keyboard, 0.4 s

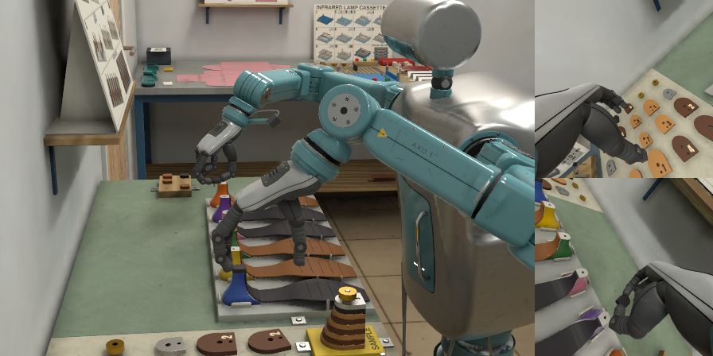R -105 500 1428, 0 100 1, -84 1 -54, 11, tips 18 28 107, 18 64 108, 6 44 64. L 1 395 836, 0 100 0, 99 0 12, 80, tips 15 1 125, 24 -94 125, 7 -94 125. Base. Camera 602, 1 32 95, 100 -2 0

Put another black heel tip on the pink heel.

R> d27 f12 s70 x11
